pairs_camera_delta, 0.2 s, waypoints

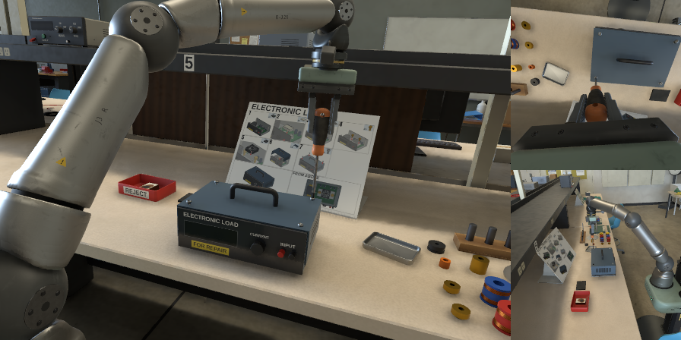R 139 -90 713, -6 95 31, -99 -10 12, 31. Base. Camera 388, 6 -95 -30

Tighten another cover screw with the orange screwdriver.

position x=+0 y=-5 z=-2 rotation rx=+0.1 ry=-1.9 rz=-0.6 grip=-10 | base forward=+0 left=+0 turn_left=+0.0
